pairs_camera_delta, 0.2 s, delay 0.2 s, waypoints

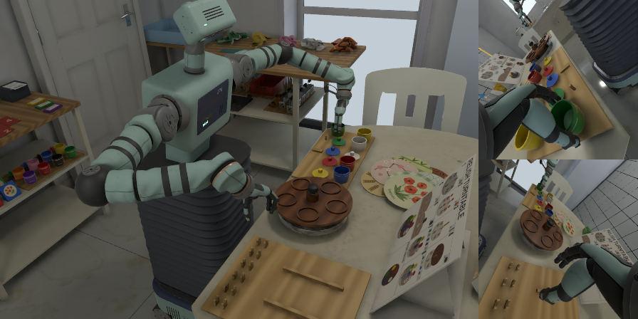R 53 140 1078, 7 84 53, 86 -32 40, 52, tips 13 7 105, 20 72 105, 5 72 105. L 419 -141 1750, 7 84 53, 25 -53 81, 67, tips 12 1 104, 20 -79 105, 6 -79 105. Base. Camera 1637, -7 -84 -53

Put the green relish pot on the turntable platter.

R: position x=+0 y=+0 z=+0 grip=-1 thumb thumb_x=+0 thumb_y=+0 thumb_z=+0 index index_x=+1 index_y=+1 index_z=+0 middle middle_x=+0 middle_y=+0 middle_z=+0 | L: position x=+0 y=+5 z=+3 rotation rx=+0.1 ry=+0.1 rz=-0.2 thumb thumb_x=+0 thumb_y=+0 thumb_z=+0 index index_x=+0 index_y=+0 index_z=+0 middle middle_x=+0 middle_y=+0 middle_z=+0 | base forward=+0 left=+0 turn_left=+0.0
